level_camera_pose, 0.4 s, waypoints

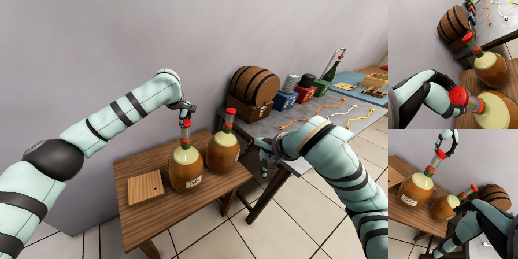R 197 347 276, 0 100 0, -17 0 99, 81, tips 13 -10 103, 18 89 104, 3 90 105. L -29 321 446, 0 100 0, -32 0 -95, 38, tips 11 -13 104, 18 -64 105, 3 -64 105. Base. Camera 1388, 1 63 78, 100 -2 0
R549587319500600500483500599081t500500500i500500500m500500500 L493580362500600500468500405038t500500500i500500500m500500500 B500500500

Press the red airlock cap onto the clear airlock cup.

L493585362500600500468500405024t509447470i498538483m501522492
